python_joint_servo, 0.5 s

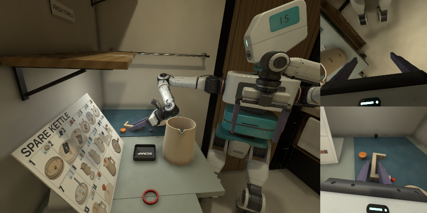R joints 84 89 -106 123 27 -99 -62, 361 -610 824, 18 -82 -54, -98 -21 0, 31. L joints 110 3 -85 75 -72 101 -106, 439 -37 981, 0 0 -100, 0 100 0, 128. Torso joints 243. Base. Camera 1043 -163 1261, -86 -36 -35, -40 91 5
right.servo_j([1.472, 1.551, -1.846, 2.150, 0.466, -1.732, -1.079])
right.gripper.move(0.031)
left.servo_j([1.921, 0.060, -1.479, 1.309, -1.257, 1.764, -1.845])
left.gripper.move(0.128)
torso.move(0.243)
base.move(0.000, 0.000, 0.000)

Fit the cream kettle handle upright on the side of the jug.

right.servo_j([1.470, 1.550, -1.846, 2.149, 0.466, -1.731, -1.077])
right.gripper.move(0.002)
left.servo_j([1.921, 0.059, -1.479, 1.308, -1.257, 1.764, -1.846])
